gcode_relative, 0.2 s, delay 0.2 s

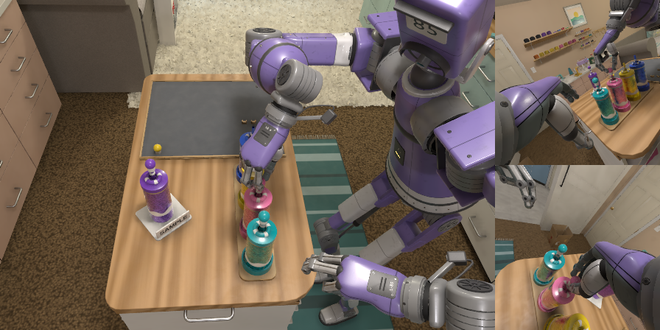R 452 83 222, 0 0 -100, 82 57 0, 13, tips 15 31 124, 24 58 125, 5 61 125, -10 43 56. L 381 321 224, 21 -36 -91, -80 47 -38, 85, tips 15 4 124, 24 -97 125, 7 -97 125, -10 -40 66. Base. Camera 622 542 849, -18 -62 -76, -97 23 5

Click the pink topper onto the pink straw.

T1 G91 G1 X0.0 Y0.0 Z0.0 A0.0 B0.0 C0.0 S21.1
T1 M100 (thumb) 0.0 -2.6 0.2
T1 M100 (index) 0.2 2.0 0.2
T1 M100 (middle) 0.0 2.9 0.1
